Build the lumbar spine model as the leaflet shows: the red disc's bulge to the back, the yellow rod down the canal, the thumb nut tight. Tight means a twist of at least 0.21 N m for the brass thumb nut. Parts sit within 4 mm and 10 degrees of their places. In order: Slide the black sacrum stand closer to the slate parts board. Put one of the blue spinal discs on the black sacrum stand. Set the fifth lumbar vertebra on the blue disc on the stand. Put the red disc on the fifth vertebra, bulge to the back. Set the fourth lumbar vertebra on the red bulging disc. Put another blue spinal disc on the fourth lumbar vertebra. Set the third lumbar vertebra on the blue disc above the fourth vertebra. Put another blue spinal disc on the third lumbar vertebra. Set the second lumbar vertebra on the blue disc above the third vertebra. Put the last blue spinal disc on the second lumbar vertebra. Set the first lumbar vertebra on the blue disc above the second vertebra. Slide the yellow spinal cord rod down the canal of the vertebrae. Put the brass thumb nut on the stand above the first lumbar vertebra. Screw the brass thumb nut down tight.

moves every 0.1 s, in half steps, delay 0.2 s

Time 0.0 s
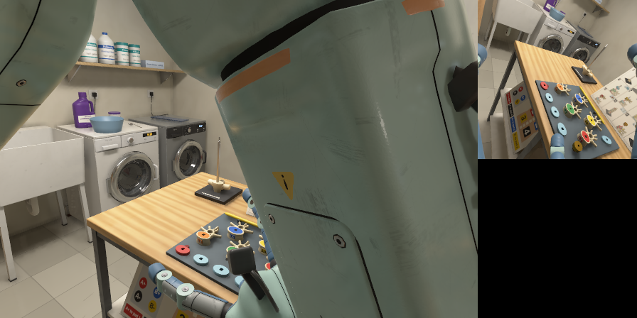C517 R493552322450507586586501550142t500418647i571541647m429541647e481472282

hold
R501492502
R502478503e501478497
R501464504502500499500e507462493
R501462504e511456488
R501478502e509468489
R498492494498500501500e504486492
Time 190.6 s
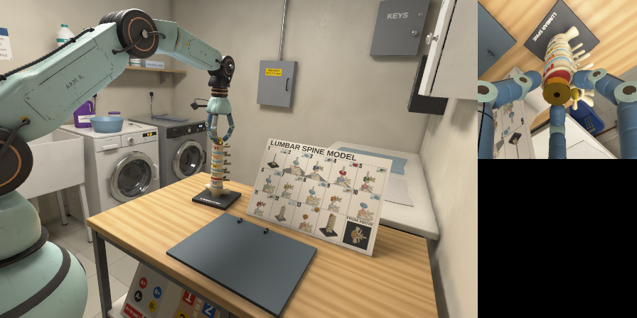C517 R480550487500600500511500599037t500473647i523513646m477513647e430476416

R500500500500392500500
R500500500500392500500
R500500500500392500500
R500500500500390500500
R500500500500390500500
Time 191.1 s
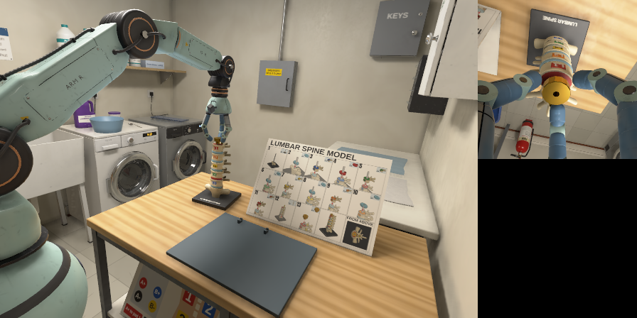C517 R480550487500600499421500562037t500473647i523513646m477513647e430476416

R500500500500390500500
R500500500501390502500
R500500500501392502500
R500500500502398499500
R500500500502436499500
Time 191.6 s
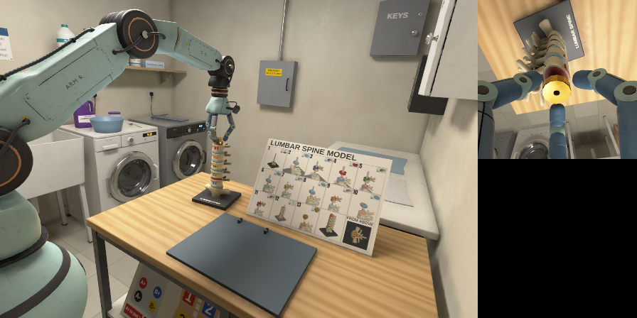C517 R480550487500600500407500465037t500473647i523513646m477513647e430476416

R500500500500476500500
hold
R500500500
Rt500506500i496498500m505497500
hold
Rt500506500i496498500m505497500
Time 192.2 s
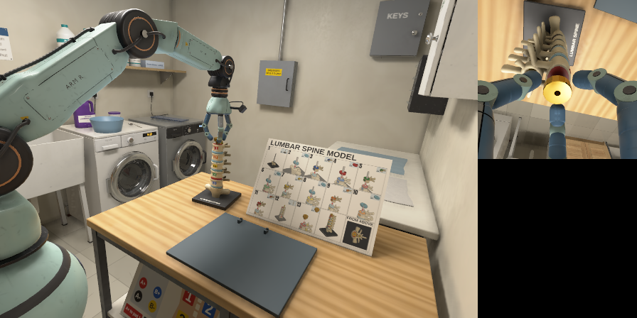C517 R480550487500600500427500431037t500473647i523513646m477513647e430476416

Rt500506500i496498500m505497500
Rt500501500i496498500
Rt500504498i497498498m504498498
Rt500507496i493496496m507496495
Rt500511495i489494494m511494494
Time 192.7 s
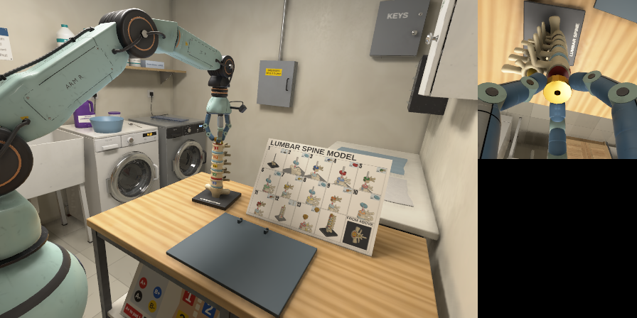C517 R480550487500600500427500432026t500479648i519511647m483510648e430476416

R500500500500508500500t500507497i493496497m507496497
R500500500500544500500
R500500500500582500500m506495497
R499500498500600500500
R499500498500604500500t500508497i492495496m507494496
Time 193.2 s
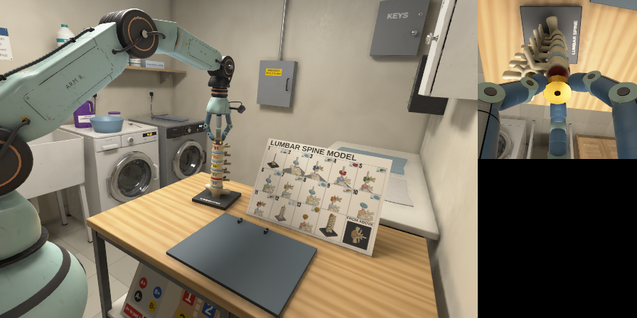C517 R480550487500600500414500449024t500480647i519510646m484510646e430476416

R499500498500604500500i491495496m508494496
R499500498498606501500t500510496i490494496m510493495
R499500498498604501500
R499500498500604500500i491495496
R499500498500604500500
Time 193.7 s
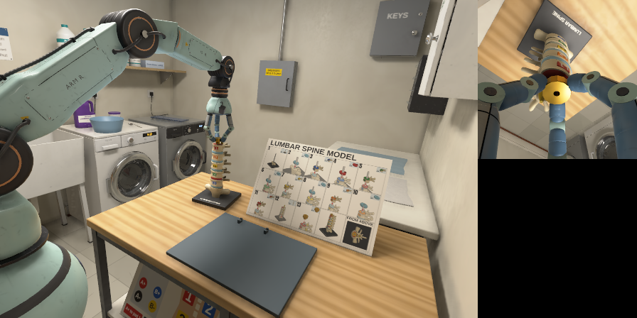C517 R480550487500600500410500543024t500480647i518510646m484509646e430476416

R499500498498604501500
R497500499498606501500
R497500499500604500500
R497500499500602500500
R497500499500604500500
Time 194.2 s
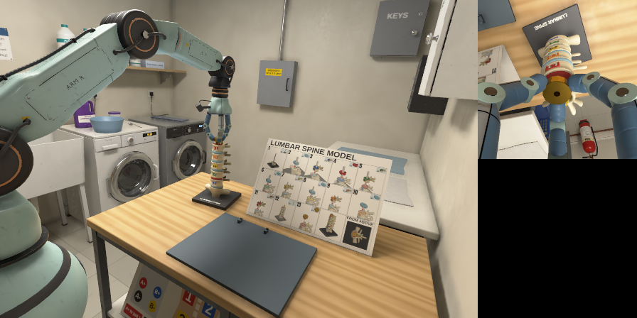C517 R480550487500600500495500600024t500480647i517510646m484510646e430476416

R497500499498606501500i492493496
R497500499498604501500
R497500499500604500500
R496500501500604500500
R496500501500604500500
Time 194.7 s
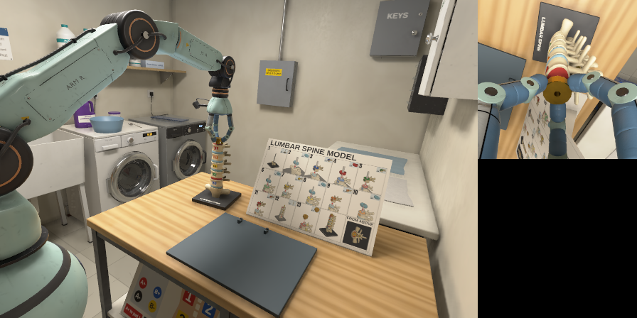C517 R480550487500600500574501568024t500480647i518510646m484510646e430477416

R497500502500602500500
R497500502500604500500
R497500502500606500500i491493495m509491494
R497500502500606500500
R498500501500604500500
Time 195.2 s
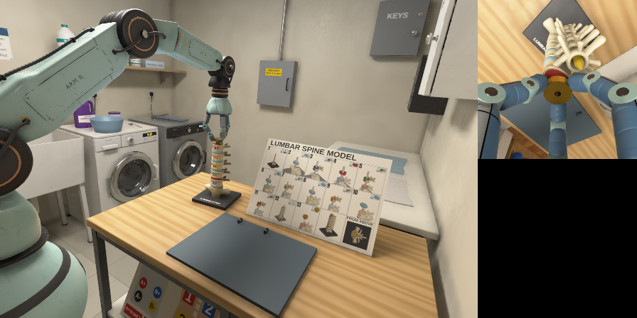C517 R480550487500600500597500476024t500481647i518510646m484511646e430476416

R498500501500604500500
R498500501500604500500
R498500501500602500500
R498500501500604500500
R499500503500604500500
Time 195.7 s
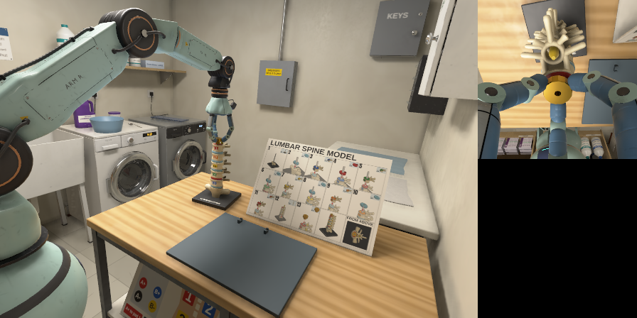C517 R480551487500600500535500406024t500480647i518510646m484510646e430476416

R498500501500598500500
R500500500500560500500i490493495m508491495
R500500500500520500500
Rt500508497i491495496m506492497
Rt500506497i493496497m504494497
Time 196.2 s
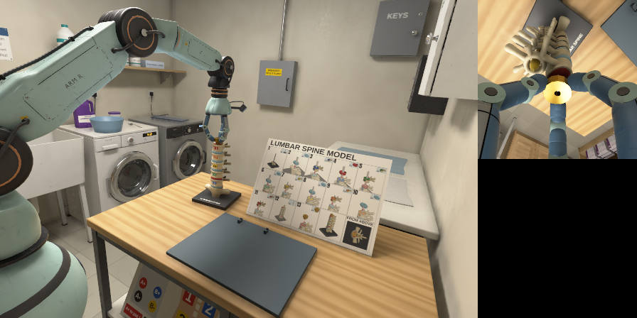C517 R480551487500600501461501408024t500480647i518510646m484510646e430476416

Rt500505498i495497498m503495498
Rt500502499i498499499m502498499
R502500499500498500500t500499500i501500500m500501500
R502500499500486500500t500497500i503501500m498502500
R500500500500470500500t500495500i504502500m496502500
R500500500500438500500i504502500
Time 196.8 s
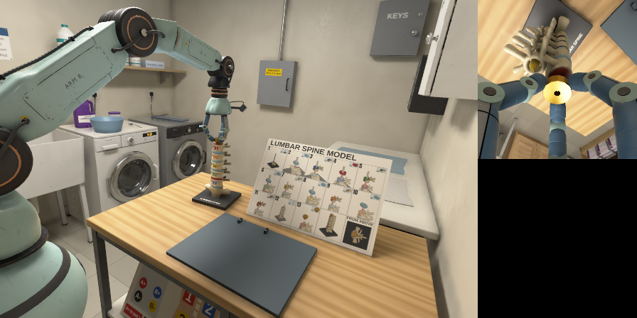C517 R480551487500600501462501408026t500479647i519511646m483510646e430475416

R500500500500406500500i501501500m497502500
R500500500500392500500i500501500m497501500
R500500500500390500500
R500500500500392500500
R500500500500392500500
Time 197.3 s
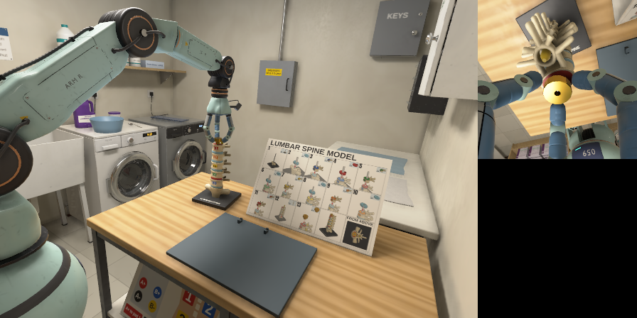C517 R480551487500600500526500403035t500474647i523513646m479513646e430476416

R500500500500392500500i501500500
R501500502500392500500
R501500502501392502500
R500500500501392502500
R502500499500392500500
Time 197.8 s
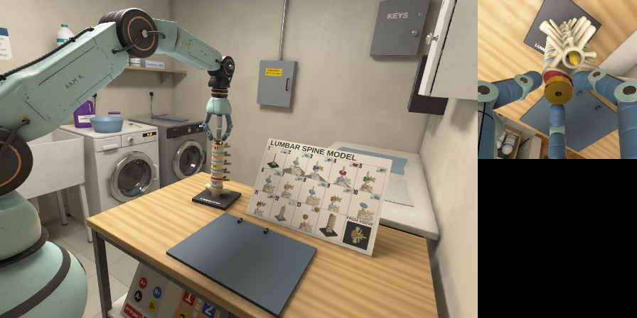C517 R480550487500600500596500472036t500474647i523513646m477513646e430476416

R500500500500392500500
R500500500500390500500
R500500500500392500500
R500500500500392500500
R500500500501392502500
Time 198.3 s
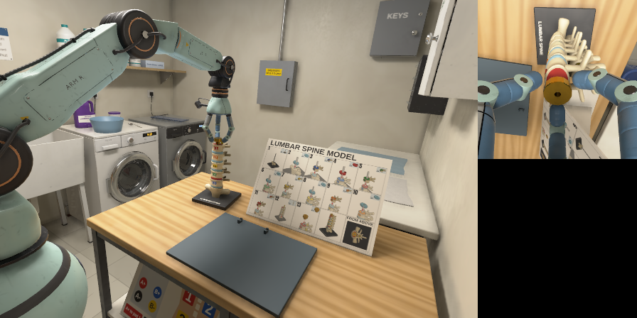C517 R480550487500600500574500567037t500474647i523513646m477513646e430476416

R500500500501390502500
R500500500500390500500
R500500500500392500500
R500500500500394500500
R500500500502392499500
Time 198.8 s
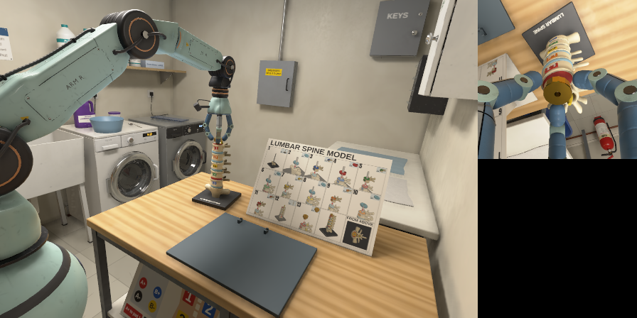C517 R480550487500600500481500598037t500474647i523513646m477513646e430476416

R500500500502390499500
R499498498500390500500
R500500500500390500500
R500500500500392500500
R500500500500390500500
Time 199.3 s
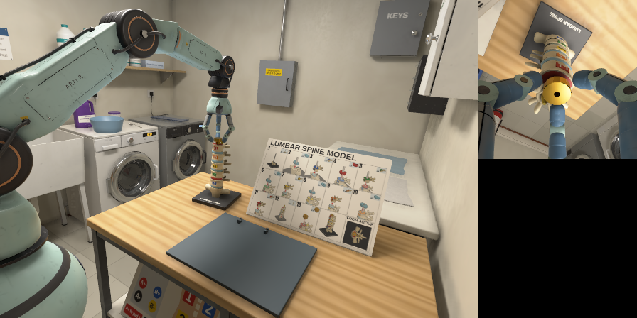C517 R480550487500600500406500535037t500474647i523513646m477513646e430476416

R500498500500392500500
R500500500502398499500
R500500500502438499500
R500500500500478500500
hold
